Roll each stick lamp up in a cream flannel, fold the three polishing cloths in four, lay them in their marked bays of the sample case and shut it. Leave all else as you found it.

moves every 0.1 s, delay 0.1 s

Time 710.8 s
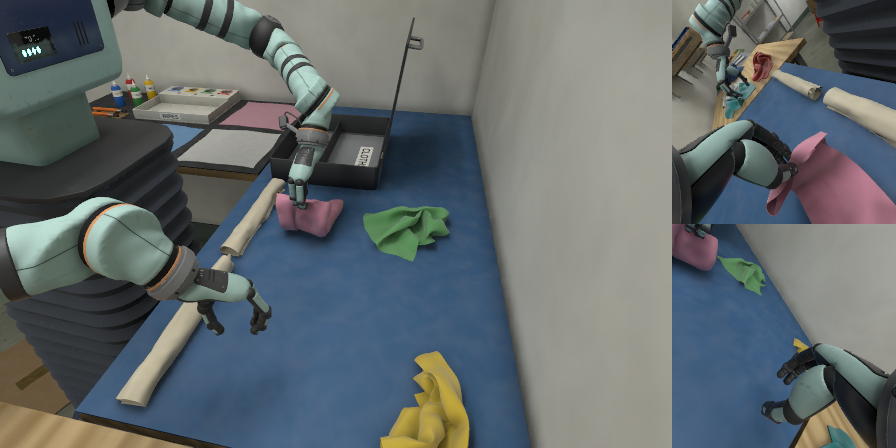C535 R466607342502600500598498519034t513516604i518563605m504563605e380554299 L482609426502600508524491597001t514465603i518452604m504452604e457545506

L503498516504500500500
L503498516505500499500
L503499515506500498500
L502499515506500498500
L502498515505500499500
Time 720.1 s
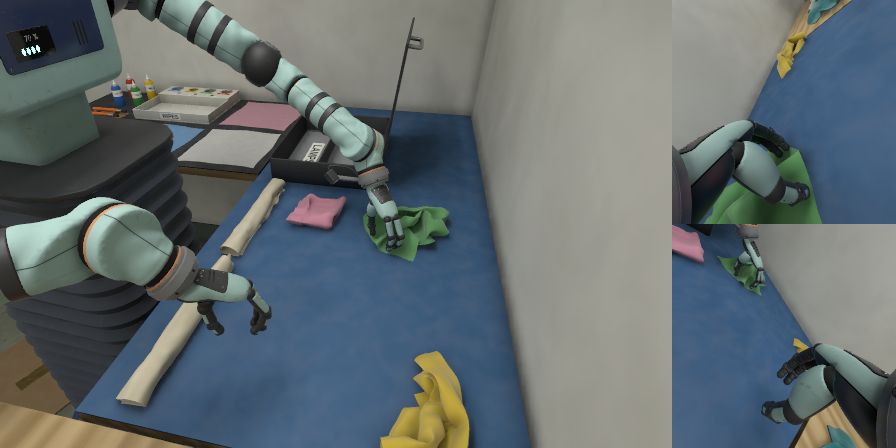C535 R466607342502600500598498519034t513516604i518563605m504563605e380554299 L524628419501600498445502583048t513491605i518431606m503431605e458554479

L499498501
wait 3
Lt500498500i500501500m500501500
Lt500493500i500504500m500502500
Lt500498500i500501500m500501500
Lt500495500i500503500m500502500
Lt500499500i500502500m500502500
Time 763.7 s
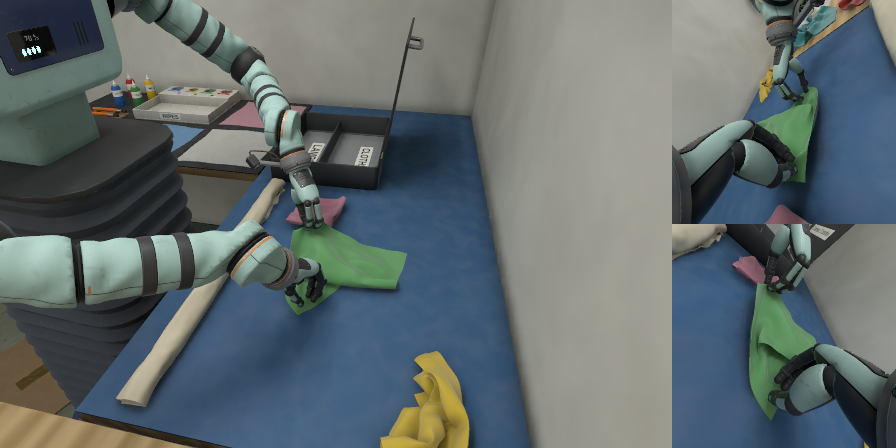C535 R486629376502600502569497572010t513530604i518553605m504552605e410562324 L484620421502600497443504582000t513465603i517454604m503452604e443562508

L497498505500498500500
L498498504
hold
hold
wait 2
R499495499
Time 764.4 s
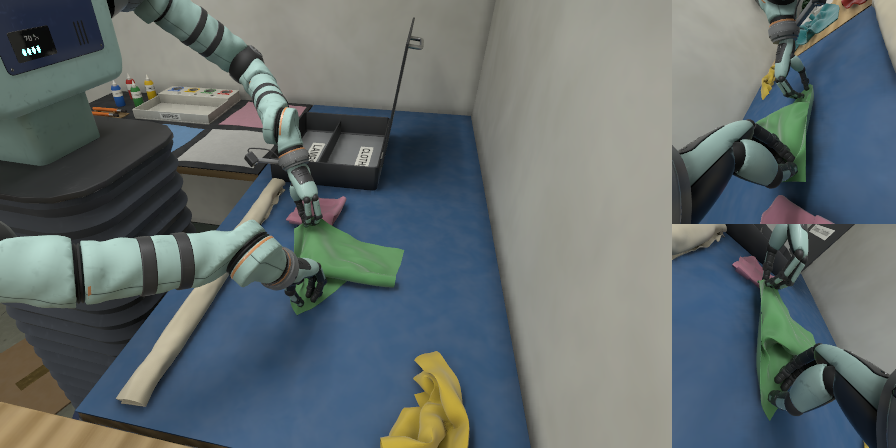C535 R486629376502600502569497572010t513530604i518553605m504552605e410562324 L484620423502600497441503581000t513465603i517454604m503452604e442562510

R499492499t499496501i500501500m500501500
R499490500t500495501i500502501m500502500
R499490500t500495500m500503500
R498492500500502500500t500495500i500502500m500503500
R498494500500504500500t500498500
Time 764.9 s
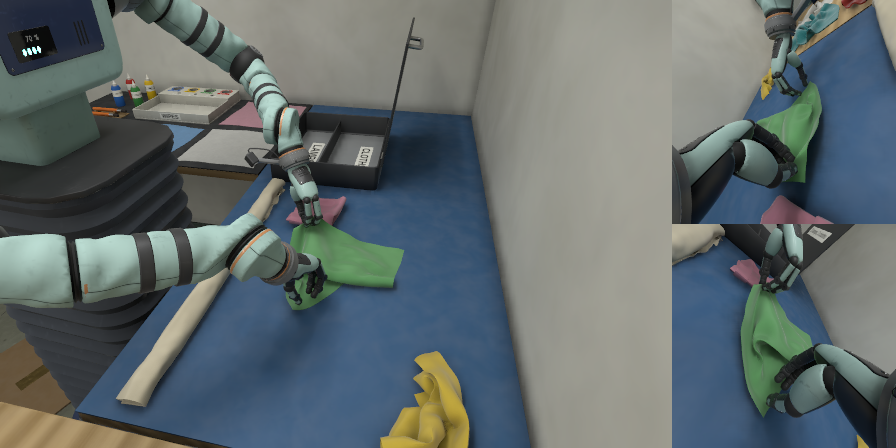C535 R486626376502600502569497572016t513525605i518555606m504554605e410561323 L484620423502600497441503581000t513465603i517454604m503452604e442562510

R498496500500505500500t500498500i500502500m500502500
R497497499500508500500t500498500i500502500
R496496499501510499500
R496496499500512499500t500498500i500502500m500501500
R495497500500513500500i500501500
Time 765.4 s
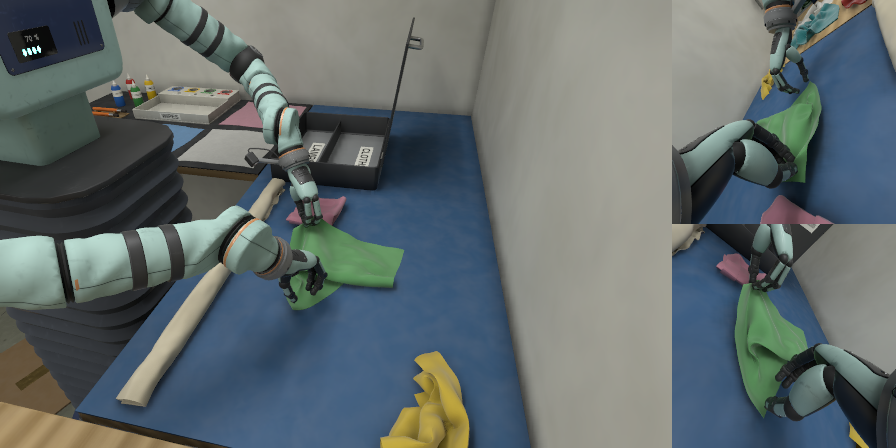C535 R485624376503600502578496563023t512522604i518557605m504557605e407562321 L484620423502600497441503581000t513465603i517454604m503452604e442562510

R495497500500514500500i500501500m500502500
R495498499500515500500t500499500i500501500
R496497499500515500500t500498500
R496497500500514500500i500501500
R496498499500514499500i500501500m500501500
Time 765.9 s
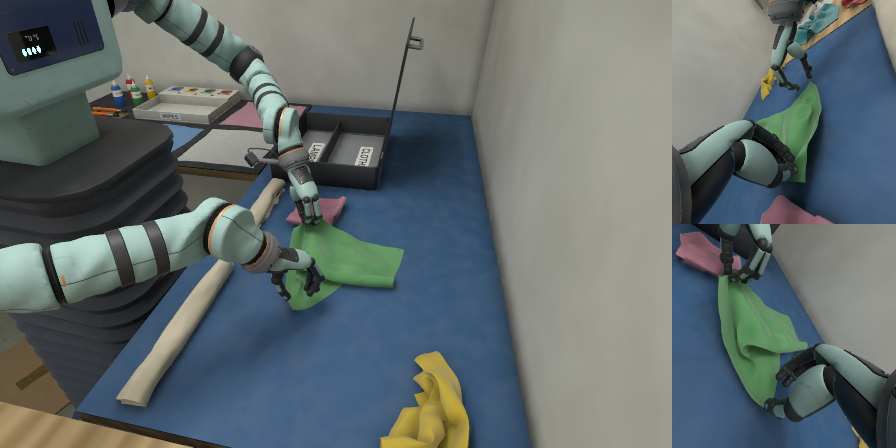C535 R483623375503600502592497539026t512520604i518559605m504559605e401568324 L484620423502600497441503581000t513465603i517454604m503452604e442562510

R496498499500513499500i500501500
R496498499499512500500t500499500i500502500m500502500
R496498500499510500500m500501500
R497498500500507500500i500501500
R498498500500504500500
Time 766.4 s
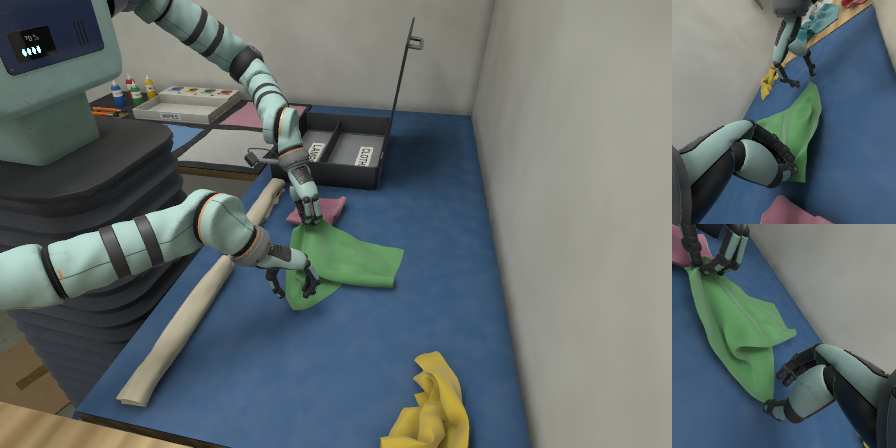C535 R481623375503600501599496516029t512519604i518560605m504561605e396574329 L484620423502600497441503581000t513465603i517454604m503452604e442562510

hold
hold
R498500501500496500500i500499500m500499500
R498502503500492500500t501501500
R498503504500490500500t501505499i500497499m500498499
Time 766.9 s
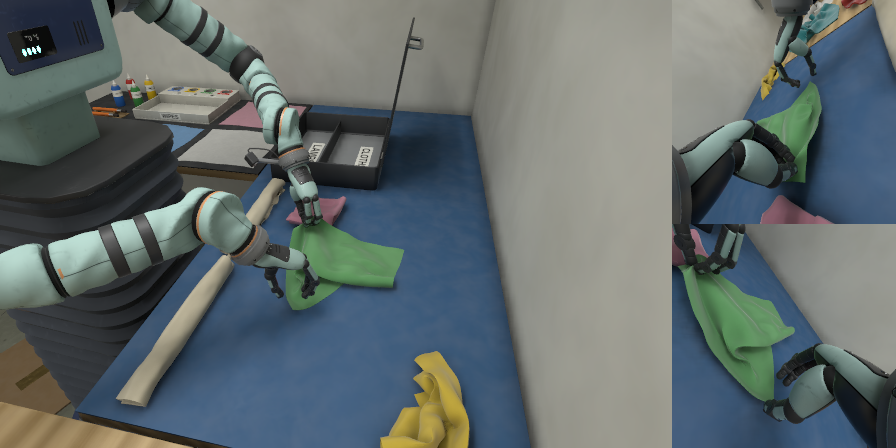C535 R481623375503600501599497515029t512519604i518561605m504560605e395574329 L484620423502600497441503581000t513465603i517454604m503452604e442562510

R497504505500490500500t500502500i500498500m500498500
R498503503500491500500t500503500i500498500
R498503502500493500500t500507499i500496500m500498500
R499504501500495500500t500499500i500500501m499500500
R499504501500497500500i500501500
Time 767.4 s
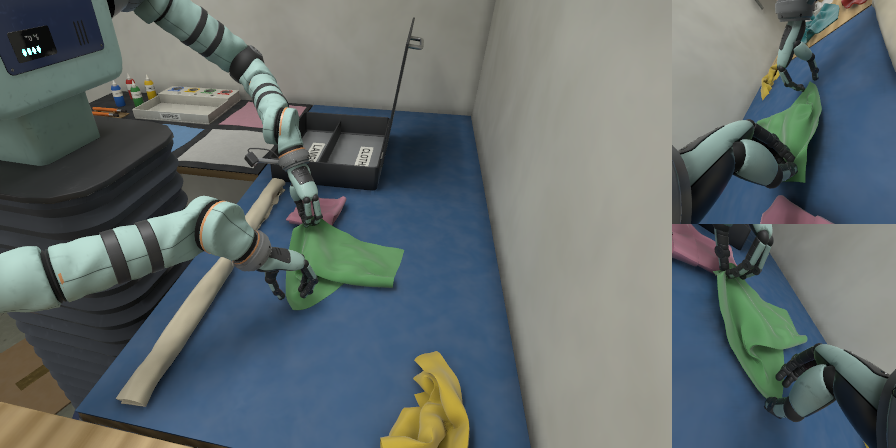C535 R480626377503600501595497532022t513523604i518557605m504558605e397572326 L484620423502600497441503581000t513465603i517454604m503452604e442562510

R499503501500498500500m500501500
R499503500500498500500
R499503500
R499502500
hold
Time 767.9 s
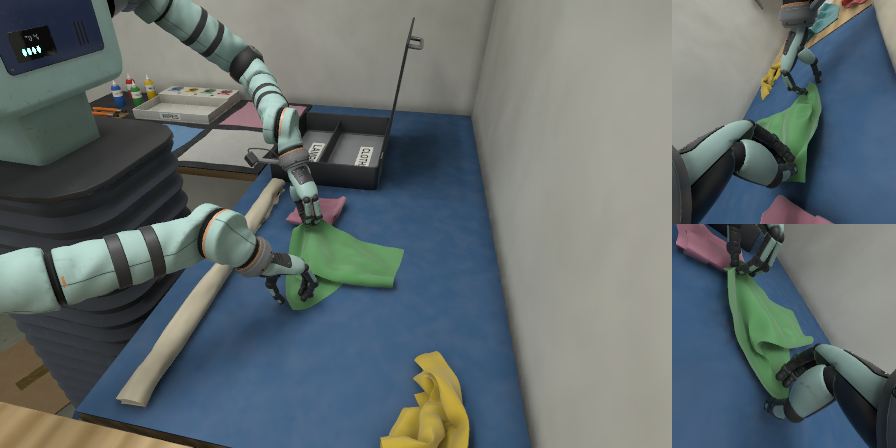C535 R480629377503600501593497536025t513521604i518558605m503559605e398572326 L484620423502600497441503581000t513465603i517454604m503452604e442562510

R499499500
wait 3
R499499500
hold
hold
R499499500
hold
R499499500t500501500i500499500m500499500
R500500500t500504500i500498500
Rt501508498i500495499m500497499
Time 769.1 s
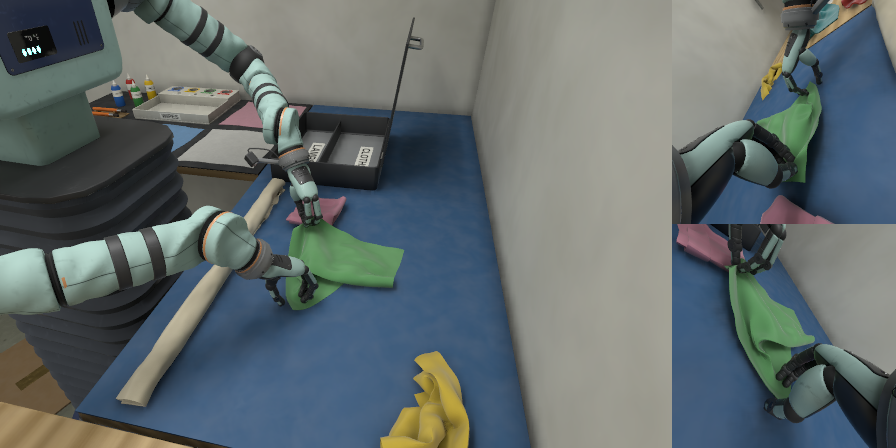C535 R480629377503600501593497536025t513520604i518558605m504558605e398572326 L484620423502600497441503581000t513465603i517454604m503452604e442562510

R500500501t501513497i500493498m500496499
R501499501t501510498i500495499m500497499
R501499500t501508498i500495499m500497499
R500500500t500506499m500497500
Rt500505499i500496499m500497500
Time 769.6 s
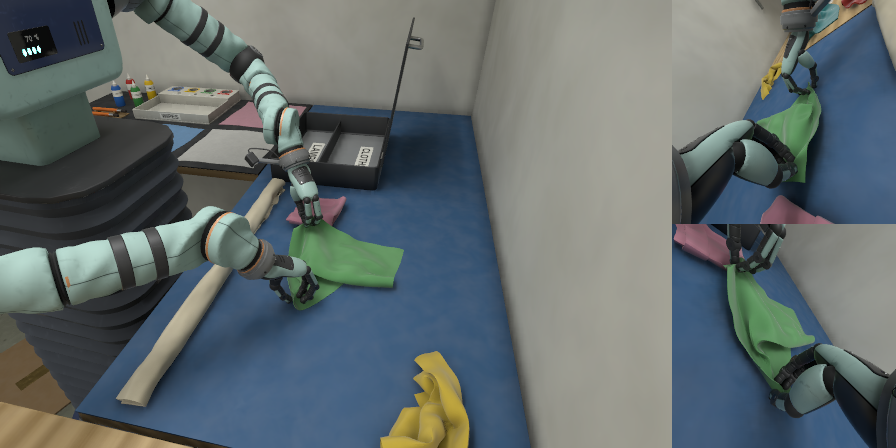C535 R481630377503600501593497536008t514532602i518551604m504554604e398572327 L484620423502600497441503581000t513465603i517454604m503452604e442562510

R500500501t500504499
Rt500503499i500497499m500497499
Ri500497500m500497500
hold
R499499500t500501500i499498500
Ri500499500
Rt500499501i500501500m500499500
hold
Rt500503500i500498500m500498500
R500499500t501505498i500496499m500497499
Rt501506498
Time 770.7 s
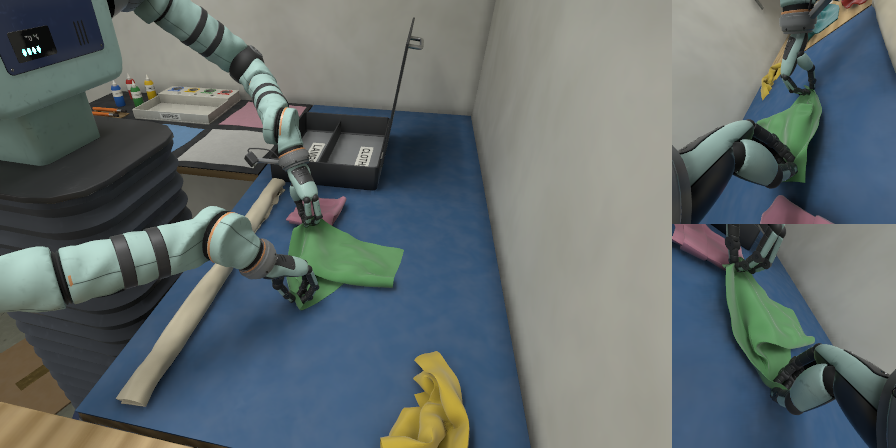C535 R482630377503600501593497536002t513535602i518548604m503551604e399572328 L484620423502600497441503581000t513465603i517454604m503452604e442562510

Rt501507498i499495499m500497500
R500499500m500498500
Rm500498500
Rt501508497i500495498m500497499
Ri500494498
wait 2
R498494499500501500500t501509497 L499495499
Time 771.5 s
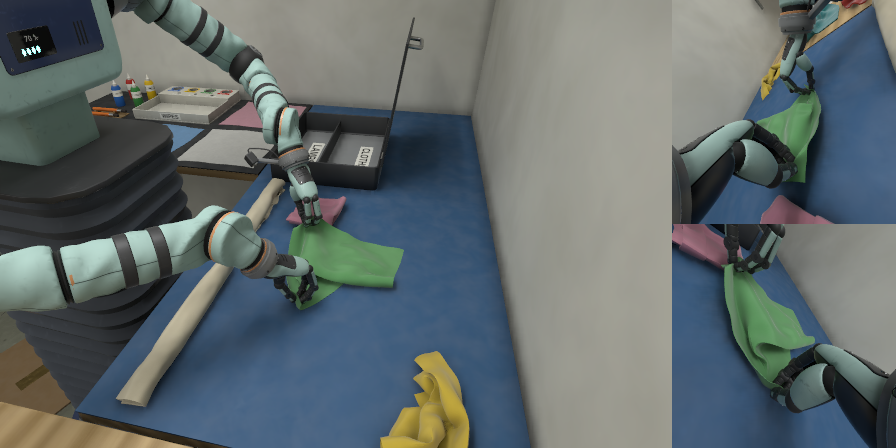C535 R482630378503600501593497536000t513535603i517546604m503547604e399571328 L484620423502600497441503581000t513465603i517454604m503452604e442562510

R497489498500502500500 L500492498
R497484499501504500500 L500490498
R496481499501505500500m500498500 L500489498
R495480498500505500500 L500487498
R495478498500505500500i500494498 L500486498500500499500
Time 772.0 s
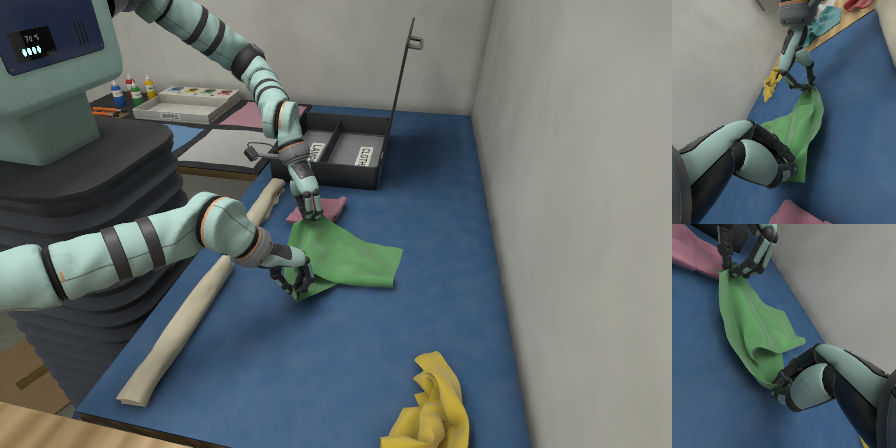C535 R481623377503600501595497530000t513536603i518546604m503546604e398572326 L484616422502600497441503581000t513465603i517454604m503452604e443561510

R495477498500505500500t501509497 L501486498
R495477498500505500500i499493498m501498499 L501485497
R495478498500505500500 L500485497
R495478498500504500500m500497499 L499484498
R494478499499504500500t502510496 L498482498
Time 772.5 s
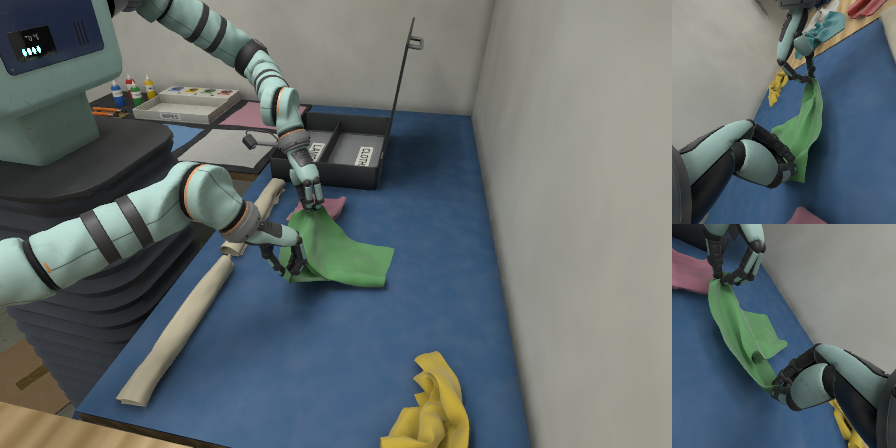C535 R478611376503600501598497520000t512536603i517546605m504546604e396572325 L485608421503600497441504581000t513465603i517454604m503452604e445558510

R494477499500504500500i500493497 L498482499
R493475499500504500500i500492497 L497480499501499500500
R492475499500504500500 L495478498
R492474499500504500500 L495476498500499501500
R492473499500504501500 L494475499500499501500
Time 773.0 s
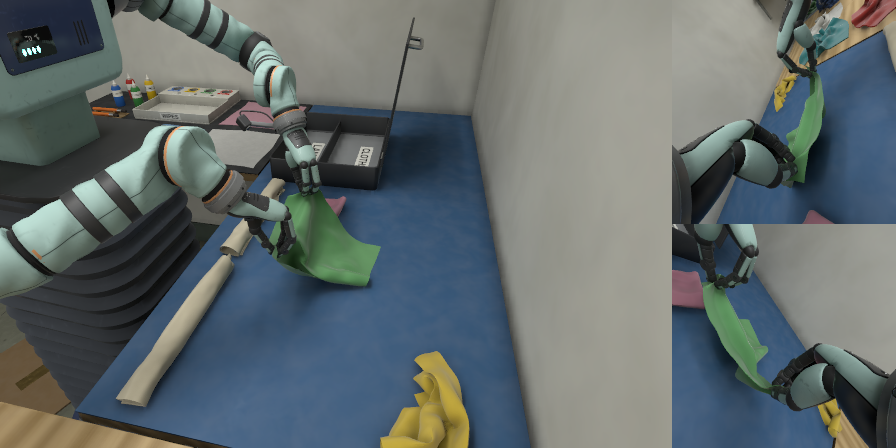C535 R475598375503600501599497513000t512536603i517545605m503545604e395571324 L483598420502600498440503580000t513465603i517454604m503452604e448554511

R492473499499504501500 L493474499501499500500
R491473500499504501500 L493474499501498500500
R490473500500504501500 L493473499
R490474500500503501500e508495499 L493473499500499501500
R491474499500503501500 L493474499501498501500
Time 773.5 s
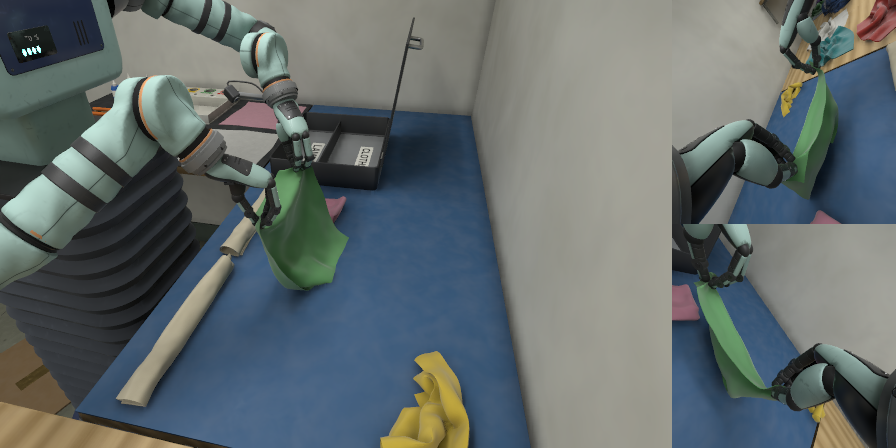C535 R470584375502600501600498505000t512536603i518545605m503544604e398570324 L480584420502600499438502579000t514465603i517454604m503452604e452549511

R492475499500503501500 L493475499501498501500
R492477499500503501500 L493476499
R492478500499503501500 L493477499500499500500
R493480500499503501500 L494478500501498500500
R493481500500502501500 L494481500501498501500
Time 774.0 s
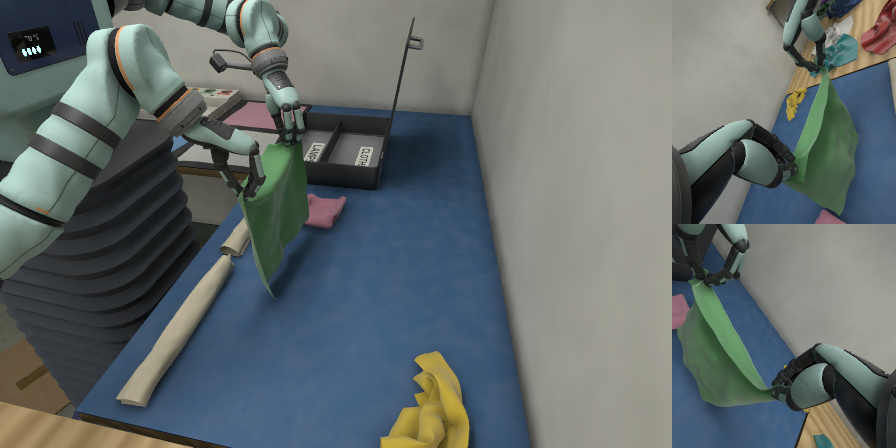C535 R466571374501600500600499500000t512537603i518545605m503544604e403568325 L477571419501600500436501577000t514465603i517454604m503452604e457541511

R494484500500502501500 L495484499
R496487499500502500500 L496487499
R497492500 L498492500
hold
hold
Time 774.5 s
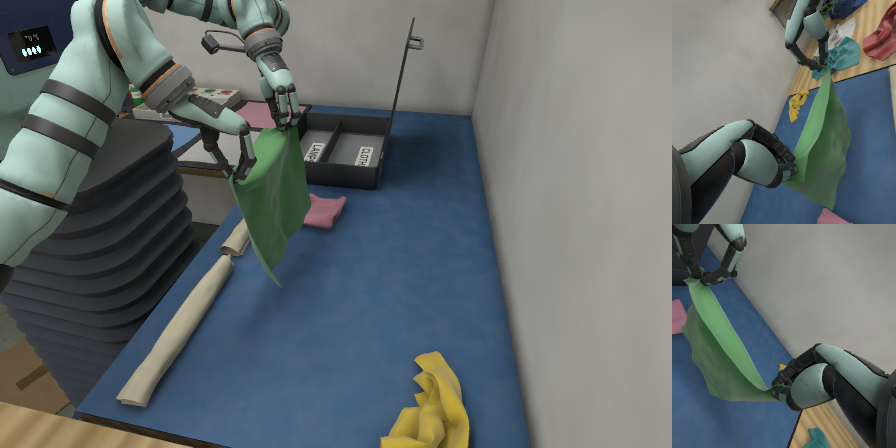C535 R464565374500600501600500497000t512537603i518545605m503544604e407565325 L475565419500600500435500576000t514465603i517454604m503452604e459536510

hold
hold
hold
hold
hold
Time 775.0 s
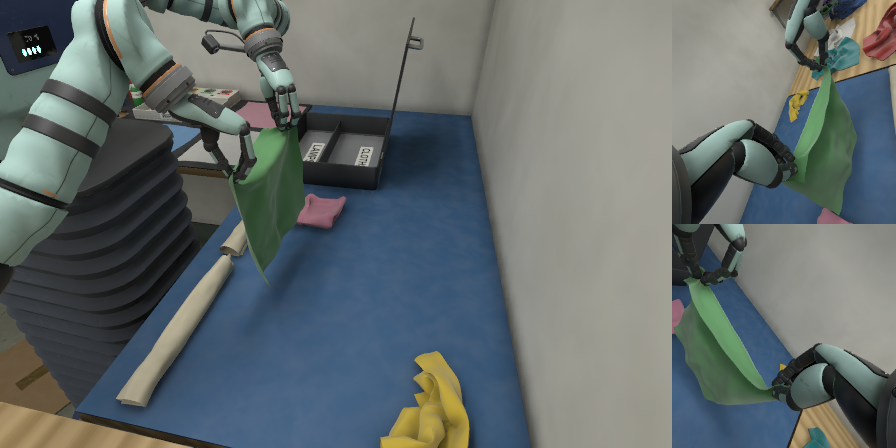C535 R464565374500600500600500497000t512537603i518546605m503544604e407565325 L476565419500600500435500576000t514465603i517454604m503452604e459536510

hold
hold
hold
hold
hold
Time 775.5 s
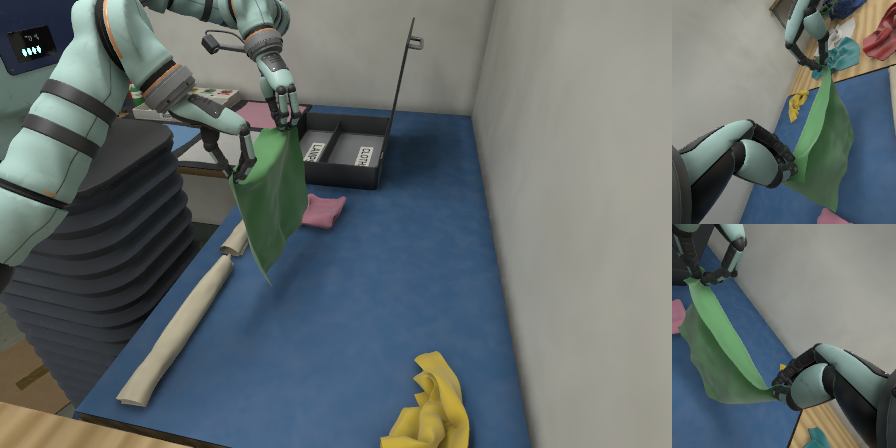C535 R464565374500600500600500497000t512537603i518546605m503544604e407565325 L475565419500600500435500576000t514465603i517454604m503452604e459536510

hold
hold
R496501500 L496501500
R493504501 L493504501500499500500
R491506501 L491506501
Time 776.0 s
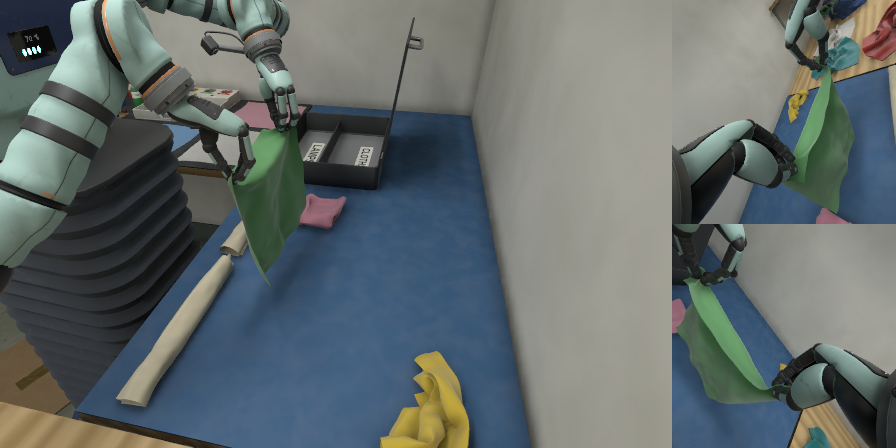C535 R463566374500600501600500497000t512537603i518546605m503544604e406565324 L475566419500600500435500576000t514465603i517454604m503452604e459536510

R490507501499501501500 L490507501
R491507501 L492508501
R494508501 L494508501
R497508500 L497508500
R500507499e493506502 L500508499
